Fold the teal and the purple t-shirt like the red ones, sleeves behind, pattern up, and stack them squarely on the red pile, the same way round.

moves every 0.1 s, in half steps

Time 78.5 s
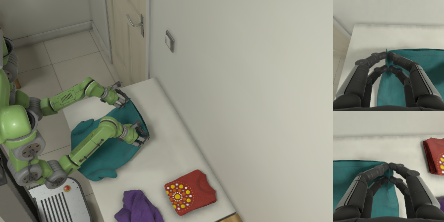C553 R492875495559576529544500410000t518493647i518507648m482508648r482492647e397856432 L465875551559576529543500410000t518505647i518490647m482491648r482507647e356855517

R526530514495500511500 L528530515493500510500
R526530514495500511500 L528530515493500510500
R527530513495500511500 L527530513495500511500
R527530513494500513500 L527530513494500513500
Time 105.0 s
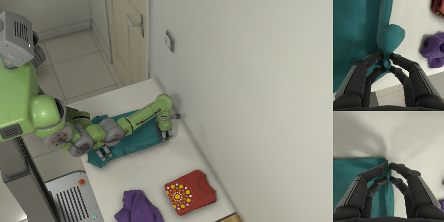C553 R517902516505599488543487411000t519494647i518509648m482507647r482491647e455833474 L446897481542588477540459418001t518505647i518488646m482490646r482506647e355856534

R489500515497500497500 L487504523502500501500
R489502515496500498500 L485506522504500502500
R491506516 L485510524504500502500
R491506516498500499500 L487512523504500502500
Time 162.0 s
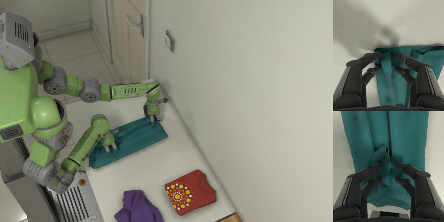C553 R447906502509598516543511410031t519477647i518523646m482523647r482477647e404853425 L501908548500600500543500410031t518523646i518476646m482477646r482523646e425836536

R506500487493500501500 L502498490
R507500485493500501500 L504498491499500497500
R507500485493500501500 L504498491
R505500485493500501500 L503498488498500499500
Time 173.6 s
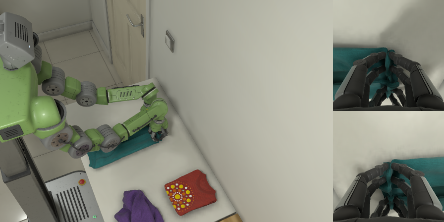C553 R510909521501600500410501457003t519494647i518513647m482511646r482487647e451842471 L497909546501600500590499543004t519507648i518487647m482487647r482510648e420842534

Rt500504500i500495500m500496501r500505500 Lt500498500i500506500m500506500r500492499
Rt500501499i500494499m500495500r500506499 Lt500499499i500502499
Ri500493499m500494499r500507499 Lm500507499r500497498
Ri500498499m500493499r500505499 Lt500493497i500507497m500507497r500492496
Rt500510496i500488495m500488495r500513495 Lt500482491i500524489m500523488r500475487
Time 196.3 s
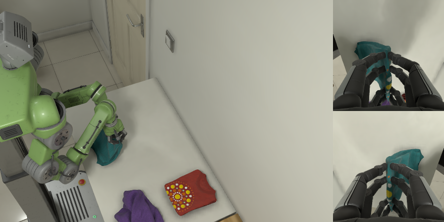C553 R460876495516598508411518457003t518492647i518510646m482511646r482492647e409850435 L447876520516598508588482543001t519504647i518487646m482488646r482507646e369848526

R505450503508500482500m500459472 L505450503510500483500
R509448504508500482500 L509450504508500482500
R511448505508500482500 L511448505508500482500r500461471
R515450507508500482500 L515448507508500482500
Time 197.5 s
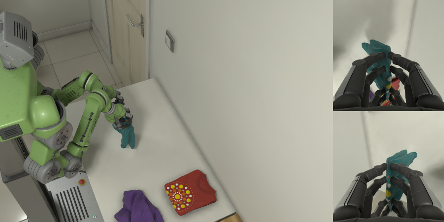C553 R472849501544587521422549462002t518492648i518510646m482511646r482491648e413847440 L460849527544587521578451538001t519504647i518487646m482489645r482508646e374844525

R529476513505500494500 L529474513503500493500
R530476516505500494500 L530476516503500495500
R533476515503500495500m500460473 L534476518503500495500
R536476517503500495500r500543468 L536476517503500493500
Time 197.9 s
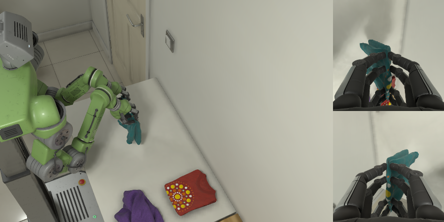C553 R480844504547585523423553463002t518492648i518509645m482510646r482491648e417846446 L467844530548585523577447537001t519504647i518487646m482489645r482508647e380843524

R539478520503500495500 L537478519503500493500
R541480521503500495500 L541480521503500495500
R542480519503500495500 L543482522
R544484520503500495500 L544484520502500496500
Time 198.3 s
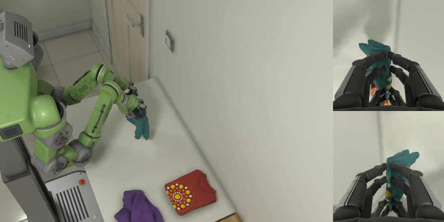C553 R489840509550583524425555464002t518492648i518509645m482510646r482491648e423844452 L477840535550583524575445536001t519504647i518487646m482489645r482508647e389841524

R544486520 L542486519502500496500
R539488520502500496500 L539488520502500496500
R536490517 L535492519502500496500
R530494516 L530494516
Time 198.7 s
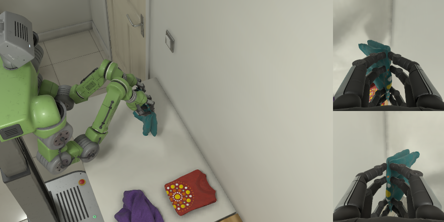C553 R498838513551582524426557464002t518492648i518509645m482510646r482491648e429842458 L485839539551582525574443536001t519504647i518487646m482489645r482508647e396840525

R525494512 L527494513
R520496509 L522496510
R516498508 L516496508
R511498505 L508498506
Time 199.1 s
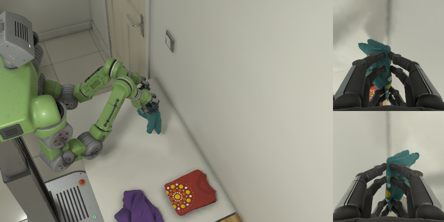C553 R503838515551582524426557464002t518492648i518509645m482510646r482491648e433841460 L490838541551582525574443536001t519504647i518487646m482489645r482508647e401839526

R505496503 L503500503
L500498500
hold
hold
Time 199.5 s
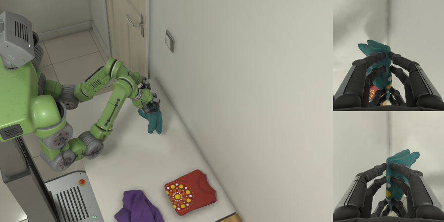C553 R503838515551582525426557464002t518492648i518509645m482510646r482491648e434841461 L491838541551582525574443536001t519504647i518487646m482489645r482508647e401839526

L498498499
hold
hold
R496498498
hold
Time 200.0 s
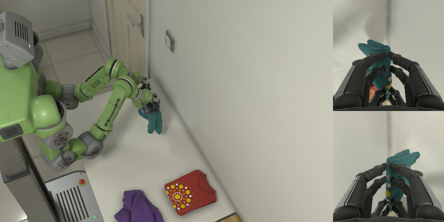C553 R503838515551582525426557465002t518492648i518509645m482510646r482491648e433841461 L491838541551582525574443536001t519504647i518487646m482489645r482508647e402839526

L496496498
hold
hold
hold
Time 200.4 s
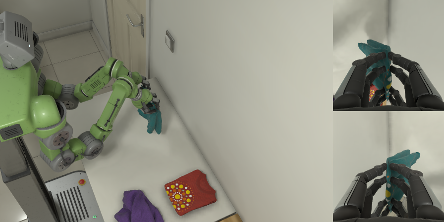C553 R503838515551582525426557465002t518491648i518509645m482510646r482491648e433841461 L491838541552582525574443536001t519504647i518487646m482489645r482508647e401838526

hold
hold
hold
hold
hold
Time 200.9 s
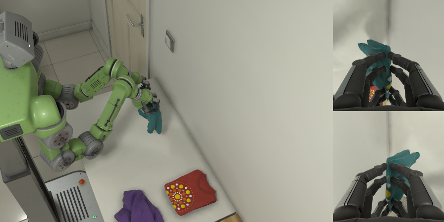C553 R503838515551582525426557465002t518491648i518509645m482510646r482491648e433841461 L491838541552582525574443536001t519504647i518487646m482489645r482508647e401838526

B499497500
B498489500
B496477500
B494465500
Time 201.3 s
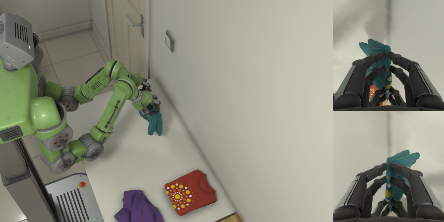C553 R504838511552582524426557464002t518491648i518509645m482510646r482491648e435841456 L492838537552582524574443536001t519504647i518487646m482489645r482508647e403838521

L502498486 B491456500
B490448500
B489443500
B488440500
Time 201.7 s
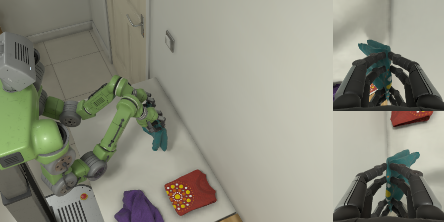C553 R511838487551582525426557465002t518492648i518509645m482510646r482491648e440841436 L498838513552582525574443536001t519504647i518487646m482489645r482508647e408838501

R497498501 B488439500
B489441500
B490444499
B490450499
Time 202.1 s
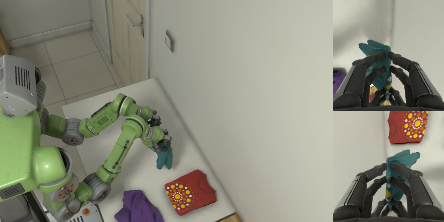C553 R517838462551582525426557465002t518492648i518509645m482510646r482491648e447841411 L505838488552582525574443535001t519504647i518487646m482489645r482508647e415839476

B492459500
R496498505 B494469500
B496479500
hold
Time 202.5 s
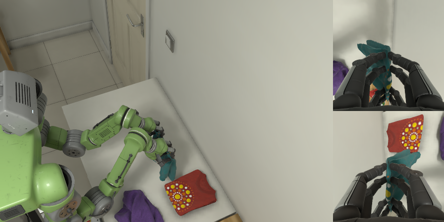C553 R520838450551582525426557465002t518491648i518509645m482510646r482491648e450841397 L508838476551582525574443535001t519504647i518487646m482489645r482508647e418839462

hold
hold
hold
hold
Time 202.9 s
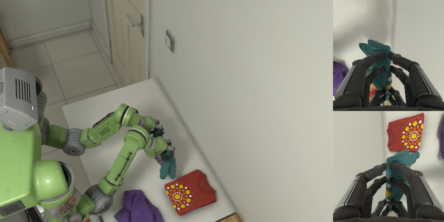C553 R520838452552582524426557464002t518491648i518509645m482510646r482491648e450841397 L507838478552582525574443536001t519504647i518487646m482489645r482508647e418839462

hold
hold
hold
hold
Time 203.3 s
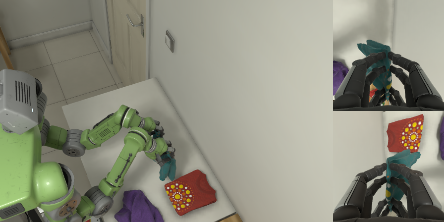C553 R520838451551582525426557465002t518491648i518509645m482510646r482491648e450841397 L508838477552582525574443535001t519504647i518487646m482489645r482508647e418839462

hold
hold
hold
hold
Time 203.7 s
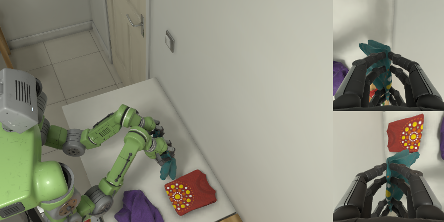C553 R520838451552582525426557465002t518491648i518509645m482510646r482491648e450841397 L508838477552582525574443536001t519504647i518487646m482489645r482508647e418839462

hold
hold
hold
hold
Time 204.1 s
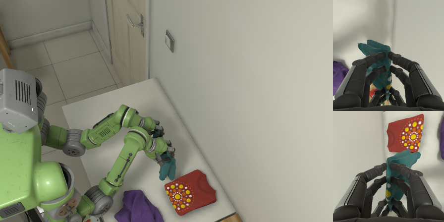C553 R520838451552582525426557465002t518491648i518509645m482510646r482491648e450841397 L508838477552582525574443536001t519504647i518487646m482489645r482508647e418839462

hold
hold
hold
hold
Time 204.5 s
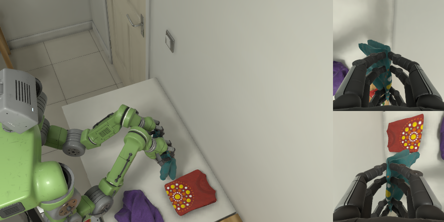C553 R520838451552582525426557465002t518491648i518509645m482510646r482491648e450841397 L508838477552582525574443536001t519504647i518487646m482489645r482508647e418839462

R501498498 L501498498
R506498496 L506498496
R515498491 L515498491
R523498489501500498500 L523498489501500498500
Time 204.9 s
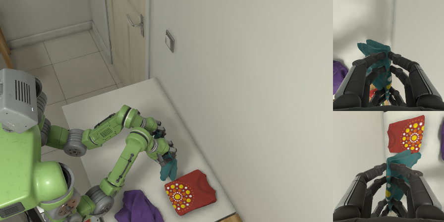C553 R522838450552582525426557465002t518491648i518509645m482510646r482491648e451841397 L510838476552582525574443536001t519504647i518487646m482489645r482508647e420838461

R531498486 L531500486
R539498483501500498500 L536500484501500498500
R545500479502500496500 L544498481
R552500478 L552498478502500496500
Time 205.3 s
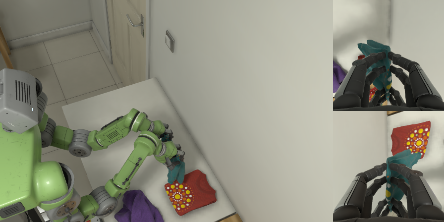C553 R532838446553581525427558465002t518491648i518509645m482510646r482491648e455841396 L519838473552581526573442535001t519504647i518487646m482489645r482508647e426836460

R557498476502500496500 L557498476
R562498476502500496500 L562500476500500496500
R564498477503500495500 L563500478501500494500
R561500478 L560500479
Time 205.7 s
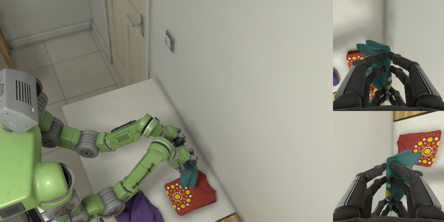C553 R545838442554580526428560465002t518491648i518509645m482510646r482491648e462840395 L533838468554580526572440535001t519504647i518487646m482489645r482508647e435833457

R558500478502500496500 L558500480503500495500
R555500481503500495500 L555500481
R553500485 L553500485503502495500
R550500488503500495500 L550500488501502494500
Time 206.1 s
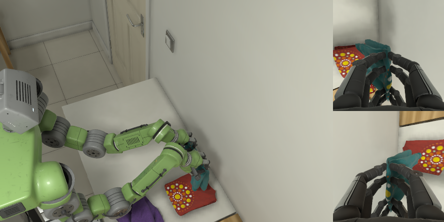C553 R558839438556579527429562466002t518491648i518509645m482510645r482491648e468838394 L545839464556578527571438534001t519504647i518487646m482489645r482508647e443828455

R549500490503500495500 L548502491501500494500
R545502492503500495500 L545502492503500495500t499471480
R542502495503500495500 L544502496503500495500
R539502496501500494500 L540504499501500494500
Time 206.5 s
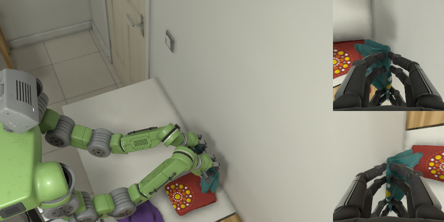C553 R568840437558576528431565467002t518491648i518509645m482510645r482491648e474837394 L556840462558576529569435533001t519504647i518487646m482489645r482508647e448824454

R538502500501500494500 L537504502501500494500
R536504503503500495500 L535504505
R532504506503500495500 L532504508503500495500
R530504507503502495500 L531506510503500495500
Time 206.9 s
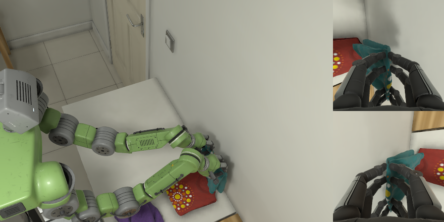C553 R576841437560574529433567467002t518491648i518509645m482510645r482491648e477835394 L564841463560574529567433532001t519504647i518487646m482489645r482508647e453820453

R528510511503502495500 L529512513503500495500
R528518515503500495500 L527518517501502494500
R524536515503500495500 L524536515503502495500
R521546512503500493500 L520548514503500495500
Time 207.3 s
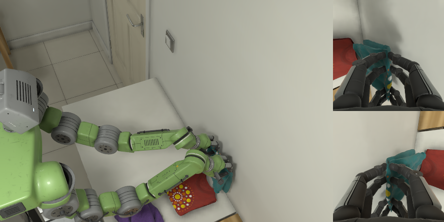C553 R583847440563572530435569469002t518491648i518509645m482510645r482491648e479835395 L570847466562572530565431531001t519504647i518487646m482489645r482508647e455819455

R510548507 L510548507
R504544502 L501544503
R497536501 L496536500
R494530499 L495530502
